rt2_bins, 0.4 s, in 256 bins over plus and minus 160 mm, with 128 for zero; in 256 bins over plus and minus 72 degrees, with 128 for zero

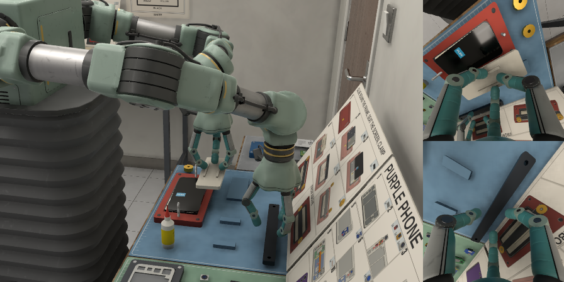R 606 -124 45, 1 0 -100, 100 0 1, 50, tips 0 -33 147, 28 16 147, -29 16 147. L 451 40 87, 3 0 -100, 0 100 0, 24, tips 0 14 143, 21 -8 146, -22 -8 146. Base. Camera 611 -965 583, -15 91 -40, 99 17 2

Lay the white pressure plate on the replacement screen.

0 128 128 128 128 128 128 165 128 128 128 128 128 128 128 128 128 106 116 106 128 128 128 238 128 128 128 128 128 128 128 128 128 128 128 128
